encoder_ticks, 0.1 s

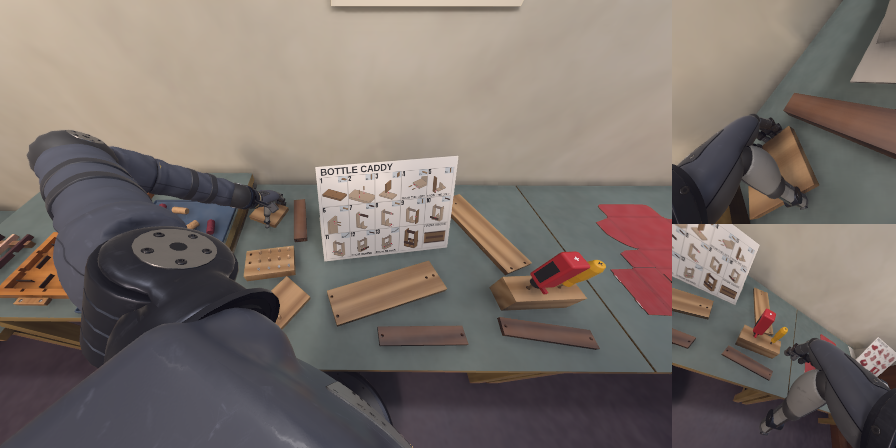R joints 33 77 -12 115 88 -77 1, 471 -361 316, 0 0 -100, 88 48 0, 96, tips 15 -12 123, 21 106 124, 4 106 125, -13 107 122, -28 104 102. L joints 51 92 -99 94 16 -15 85, 395 587 14, 3 4 -100, -95 -29 -5, 93, tips 15 11 123, 21 -97 125, 4 -98 125, -12 -99 122, -27 -87 110. Torso joints 741. Base. Head 40 51. Camera 108 48 647, 48 41 -77, 64 -77 0
2425,2921,1909,3351,3048,1168,2057,96,15,-12,123,21,106,124,4,106,125,-13,107,122,-28,104,102,2633,3094,922,3121,2234,1874,3019,93,15,11,123,21,-97,125,4,-98,125,-12,-99,122,-27,-87,110,741,0,0,2048,2504,2626

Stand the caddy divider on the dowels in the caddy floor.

2429,2919,1907,3351,3047,1165,2058,96,15,-12,123,21,106,124,4,106,125,-13,107,122,-28,104,102,2634,3095,921,3121,2223,1875,3028,78,16,-33,126,20,-73,125,4,-81,124,-12,-94,123,-28,-90,109,741,0,0,2048,2502,2626
